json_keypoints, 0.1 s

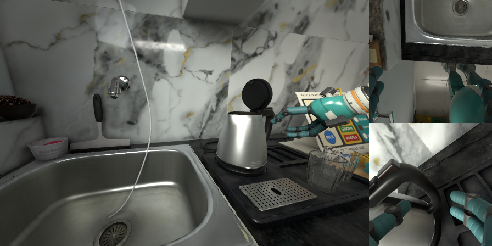R 511 -430 147, 83 18 -53, -16 -84 -52, 55, tips 0 -37 145, 12 35 146, -12 35 146. L 303 318 358, 0 0 -100, 0 -100 0, 126, tips 0 75 145, 12 -74 147, -12 -74 147. Base. Head -13 12. Camera 199 -21 243, 95 -22 -21, -22 -97 0
{"right": {"points": [412.0, -451.4, 211.4, 517.1, -398.8, 166.7, 505.3, -461.7, 127.9], "thumb": [0.0, -36.6, 145.4], "index": [11.5, 35.3, 146.3], "middle": [-11.5, 35.3, 146.3]}, "left": {"points": [302.8, 317.9, 478.1, 302.8, 245.3, 357.9, 302.9, 391.4, 358.4], "thumb": [0.0, 75.1, 145.5], "index": [11.5, -74.0, 146.6], "middle": [-11.5, -74.0, 146.5]}, "base": [0.0, 0.0, 0.000], "head": [-0.226, 0.211]}

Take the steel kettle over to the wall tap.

{"right": {"points": [418.9, -452.2, 204.4, 523.9, -398.1, 161.2, 513.1, -461.4, 121.6], "thumb": [0.0, -36.9, 145.4], "index": [11.5, 34.9, 146.6], "middle": [-11.5, 34.9, 146.6]}, "left": {"points": [302.9, 318.0, 477.9, 302.9, 245.4, 357.6, 303.0, 391.5, 358.1]}, "base": [0.0, -0.1, 0.000]}
